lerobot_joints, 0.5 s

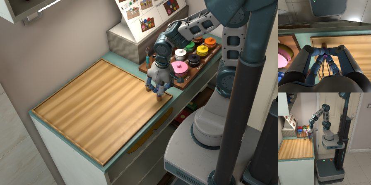R joints 84 -103 -1 137 3 37 -22, 355 -85 892, 13 1 -99, 77 63 11, 7, tips 0 -13 155, 14 0 156, 0 13 156, -12 0 156. Torso joints 556. Base. Camera -188 668 1838, 46 -53 -72, -80 -60 -7
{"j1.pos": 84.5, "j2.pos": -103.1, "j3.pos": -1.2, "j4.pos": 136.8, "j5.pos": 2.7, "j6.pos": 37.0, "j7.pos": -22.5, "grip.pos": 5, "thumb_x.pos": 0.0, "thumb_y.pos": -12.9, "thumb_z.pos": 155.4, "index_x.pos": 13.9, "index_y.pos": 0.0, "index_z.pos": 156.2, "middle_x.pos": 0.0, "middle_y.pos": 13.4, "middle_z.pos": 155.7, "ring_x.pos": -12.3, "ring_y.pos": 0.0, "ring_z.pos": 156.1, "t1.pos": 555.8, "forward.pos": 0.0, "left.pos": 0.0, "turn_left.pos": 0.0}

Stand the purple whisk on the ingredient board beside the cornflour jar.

{"j1.pos": 84.0, "j2.pos": -100.3, "j3.pos": -8.0, "j4.pos": 130.6, "j5.pos": 2.9, "j6.pos": 49.8, "j7.pos": -25.3, "grip.pos": 0, "thumb_x.pos": 0.0, "thumb_y.pos": 8.6, "thumb_z.pos": 141.4, "index_x.pos": -21.6, "index_y.pos": 0.0, "index_z.pos": 129.7, "middle_x.pos": 0.0, "middle_y.pos": -20.0, "middle_z.pos": 130.2, "ring_x.pos": 22.1, "ring_y.pos": 0.0, "ring_z.pos": 129.6, "t1.pos": 555.8, "forward.pos": -0.1, "left.pos": 0.0, "turn_left.pos": 0.0}
